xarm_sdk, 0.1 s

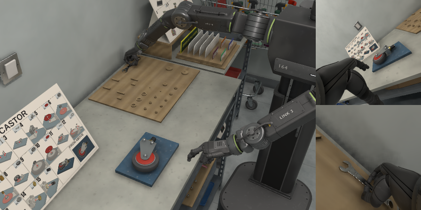R 85 -838 7, 0 0 -100, 12 -99 0, 2, tips 15 28 90, 15 49 91, 5 37 55, -8 34 50, -18 33 45. L 590 -148 116, 13 -26 -96, -43 85 -29, 81, tips 13 10 103, 20 -86 105, 5 -90 106, -8 -34 55, -18 -33 50. Base. Camera 1311 147 938, -66 -44 -61, -55 83 0
right.set_servo_cartesian([84.7, -838.1, 7.2, -179.8, -0.1, 6.8])
right.set_gripper_position(21)
right.move_thumb(14.9, 28.1, 89.8)
right.move_index(15.4, 48.8, 91.2)
right.move_middle(5.4, 36.6, 55.1)
right.move_ring(-7.9, 33.5, 49.8)
right.move_little(-17.6, 33.0, 45.1)
left.set_servo_cartesian([590.3, -147.8, 116.2, -163.1, 0.1, -153.0])
left.set_gripper_position(850)
left.move_thumb(12.6, 10.2, 103.3)
left.move_index(19.8, -86.0, 105.3)
left.move_middle(5.4, -89.9, 105.7)
left.move_ring(-8.1, -34.3, 54.9)
left.move_little(-18.2, -32.7, 50.1)
base.move(0.0, 0.0, 0.0)

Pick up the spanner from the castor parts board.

right.set_servo_cartesian([85.1, -838.6, 13.3, -179.9, -0.1, 6.8])
right.set_gripper_position(0)
right.move_thumb(14.9, 31.1, 88.7)
right.move_index(16.4, 44.8, 89.1)
right.move_middle(5.4, 37.1, 53.4)
right.move_ring(-7.9, 34.5, 47.9)
right.move_little(-17.6, 33.9, 43.7)
left.set_servo_cartesian([590.3, -148.1, 116.3, -163.1, 0.1, -153.0])
left.set_gripper_position(848)
left.move_thumb(12.6, 10.5, 103.5)
left.move_index(20.1, -88.7, 104.4)
left.move_middle(5.4, -90.0, 105.7)
left.move_ring(-8.1, -34.3, 55.0)
left.move_little(-18.1, -32.7, 49.5)
base.move(-0.1, 0.0, 0.0)
